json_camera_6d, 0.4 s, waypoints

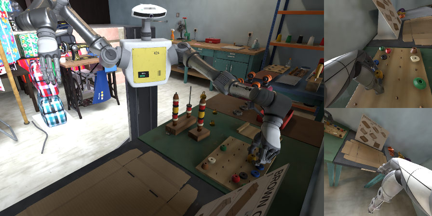R -414 -127 753, -1 89 45, 34 42 -84, 104, tips 9 -10 133, 25 112 135, 7 113 135, -11 113 131. L 336 192 711, -37 82 44, 10 -44 89, 12, tips 16 -31 122, 18 -72 123, 7 -47 79, -11 -43 71. Base. Camera 1305, 1 -90 -44
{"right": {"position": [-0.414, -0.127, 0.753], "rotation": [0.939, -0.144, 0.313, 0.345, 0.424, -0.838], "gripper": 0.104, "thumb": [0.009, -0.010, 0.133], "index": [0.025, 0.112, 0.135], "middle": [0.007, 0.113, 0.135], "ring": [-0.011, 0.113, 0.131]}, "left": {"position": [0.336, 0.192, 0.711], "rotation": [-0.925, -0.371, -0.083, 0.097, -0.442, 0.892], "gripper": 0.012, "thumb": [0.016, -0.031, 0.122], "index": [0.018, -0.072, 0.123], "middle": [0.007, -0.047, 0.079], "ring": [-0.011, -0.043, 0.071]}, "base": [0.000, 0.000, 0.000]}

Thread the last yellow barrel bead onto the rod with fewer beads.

{"right": {"position": [-0.414, -0.127, 0.754], "rotation": [0.939, -0.144, 0.313, 0.345, 0.424, -0.838], "gripper": 0.104, "thumb": [0.009, -0.010, 0.133], "index": [0.025, 0.112, 0.135], "middle": [0.007, 0.113, 0.135], "ring": [-0.011, 0.113, 0.131]}, "left": {"position": [0.336, 0.180, 0.705], "rotation": [-0.925, -0.371, -0.083, 0.097, -0.442, 0.892], "gripper": 0.000, "thumb": [0.017, -0.038, 0.120], "index": [0.019, -0.066, 0.121], "middle": [0.007, -0.047, 0.074], "ring": [-0.011, -0.043, 0.066]}, "base": [0.000, 0.000, 0.000]}
